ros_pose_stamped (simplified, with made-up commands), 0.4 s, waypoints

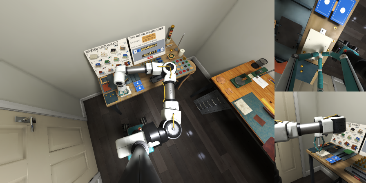R 465 8 55, 0 2 -100, -100 -2 0, 13, tips 0 -13 199, 11 7 200, -11 6 200. Camera 106 -22 968, 34 -11 -93, -30 -95 0
pose: {position: {x: 0.4646, y: 0.0078, z: 0.0549}, orientation: {x: -0.713, y: 0.701, z: 0.010, w: 0.007}}
gripper: {position: 0.0129}
thumb: {thumb_x: 0.0000, thumb_y: -0.0127, thumb_z: 0.1994}
index: {index_x: 0.0108, index_y: 0.0068, index_z: 0.1998}
middle: {middle_x: -0.0114, middle_y: 0.0063, middle_z: 0.1995}

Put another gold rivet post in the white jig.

pose: {position: {x: 0.5164, y: 0.0528, z: 0.0558}, orientation: {x: -0.537, y: 0.838, z: 0.082, w: 0.041}}
gripper: {position: 0.0130}
thumb: {thumb_x: 0.0000, thumb_y: -0.0121, thumb_z: 0.1994}
index: {index_x: 0.0103, index_y: 0.0067, index_z: 0.1998}
middle: {middle_x: -0.0109, middle_y: 0.0056, middle_z: 0.1994}
